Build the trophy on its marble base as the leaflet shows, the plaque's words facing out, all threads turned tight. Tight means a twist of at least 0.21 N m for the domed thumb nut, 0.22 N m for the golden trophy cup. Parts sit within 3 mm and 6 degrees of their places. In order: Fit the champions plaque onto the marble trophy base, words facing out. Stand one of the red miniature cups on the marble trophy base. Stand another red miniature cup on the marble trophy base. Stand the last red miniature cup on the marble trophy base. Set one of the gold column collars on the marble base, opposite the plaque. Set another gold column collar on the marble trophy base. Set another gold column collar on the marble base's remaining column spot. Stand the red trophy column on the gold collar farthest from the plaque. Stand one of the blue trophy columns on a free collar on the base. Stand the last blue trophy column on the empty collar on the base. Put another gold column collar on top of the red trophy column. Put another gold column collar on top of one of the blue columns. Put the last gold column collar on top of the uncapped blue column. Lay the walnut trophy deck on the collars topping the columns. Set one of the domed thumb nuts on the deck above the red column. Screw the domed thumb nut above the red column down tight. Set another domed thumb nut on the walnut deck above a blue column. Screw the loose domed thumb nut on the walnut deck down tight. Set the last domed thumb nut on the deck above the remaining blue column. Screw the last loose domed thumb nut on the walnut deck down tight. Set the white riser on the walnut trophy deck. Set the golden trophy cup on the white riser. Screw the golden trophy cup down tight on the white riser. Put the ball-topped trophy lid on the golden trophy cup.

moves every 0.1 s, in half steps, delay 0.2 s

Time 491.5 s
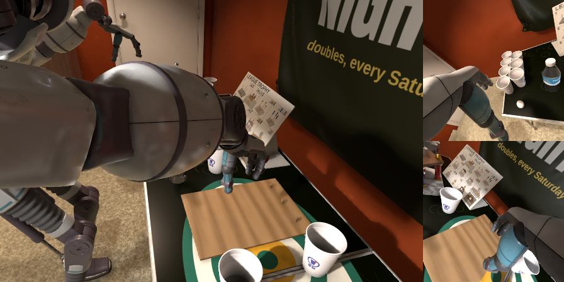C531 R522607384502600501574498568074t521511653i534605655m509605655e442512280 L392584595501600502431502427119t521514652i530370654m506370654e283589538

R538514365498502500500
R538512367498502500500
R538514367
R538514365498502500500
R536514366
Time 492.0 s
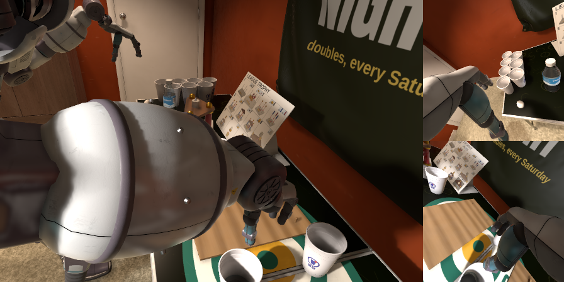C531 R532611348501600501575498566074t521511653i534605655m509605655e426513274 L392584595501600502431502427119t521514652i530370654m506370654e283589538

R536512366500502500500
R538512367
R536514368498502500500
R536514368
R536514368498502500500
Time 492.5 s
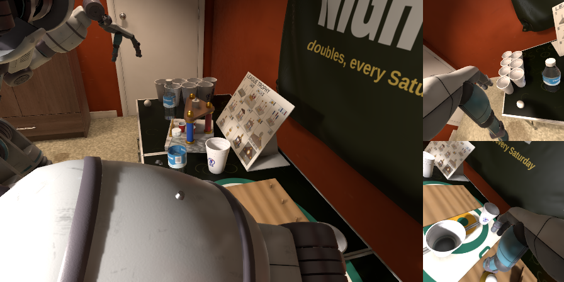C531 R542614313501600502575498566074t521511653i534605655m509605655e424513273 L392584595501600502431502427119t521514652i530370654m506370654e283589538

R538514367
R539516369498502500500e561500522
R532524386e567502529
R528530407498502498500e570506533
R516538440e551518527
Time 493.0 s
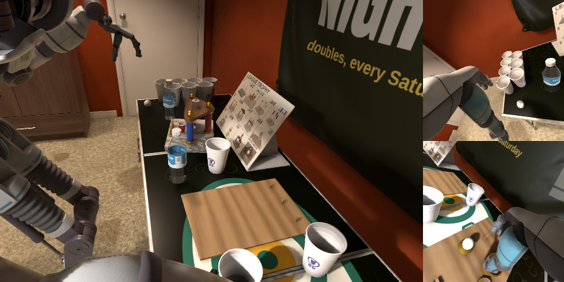C531 R552618279501600502576498565074t521511653i534605655m509605655e434514277 L392584594501600502431502427119t521514652i530370654m506370654e283589538

R509532471e530520517
R501522492
R500508500
hold
hold
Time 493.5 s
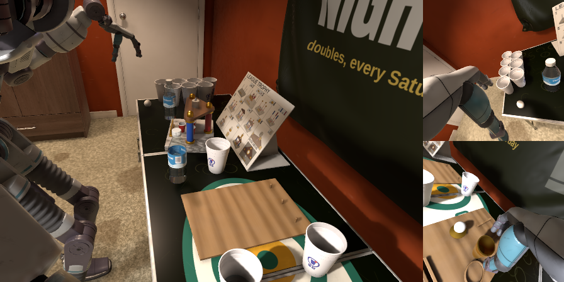C531 R555625268501600502577498564074t521511653i534605655m509605655e446517283 L392584595501600502431502427119t521514652i530370654m506370654e283589538

R496508504
R491518509
R489532509
R493540507e502520504
R496536504e507522505
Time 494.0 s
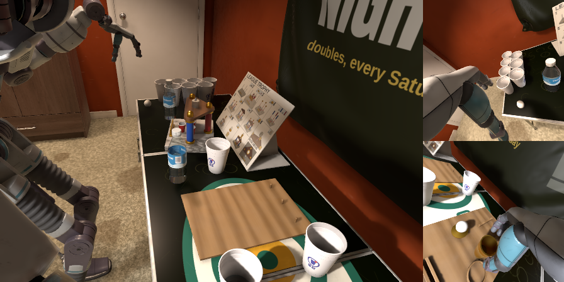C531 R554627269501600501577498564074t521511653i534605655m509605655e445517282 L392584595501600502431502427119t521514652i530370654m506370654e283589538

R498526502e502518504
R502510500
hold
hold
Rt500504500i500498500m500498500
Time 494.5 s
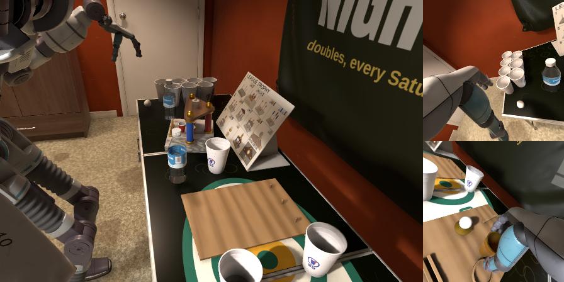C531 R553634270501600501577498564074t521511653i534605655m509605655e446522283 L392584595501600502431502427119t521514652i530370654m506370654e283589538

Rt500508500i500495500m500495500
Rt500511500i500492500m500491500
Rt500511500i500490500m500489500
Rt500510500i500489500m500489500
Rt500499500i500498500m500498500
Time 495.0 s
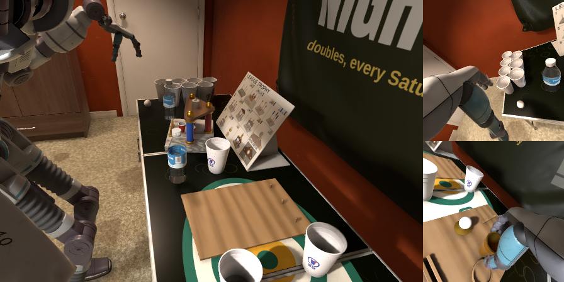C531 R553634270501600501577498564059t521519653i534599655m509599655e447522283 L392584595501600502431502427119t521514652i530370654m506370654e283589538

Rt501502499i500499499m500499499
Rt501509498i499498499m500497498
Rt501516497i499493499m500493498
hold
Rt501515498i499490499m499490498
